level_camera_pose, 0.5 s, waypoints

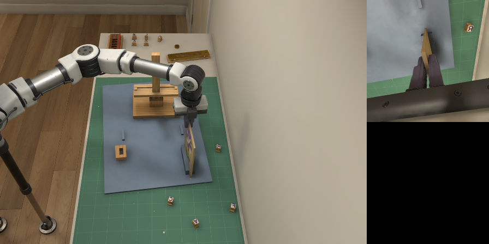R 65 999 838, 0 100 0, 99 0 16, 6. Base. Camera 1182, 4 76 65, 100 -5 0
R516750459500600500599500516006 B500500500

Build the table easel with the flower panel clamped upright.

R516744459500600500599500516000
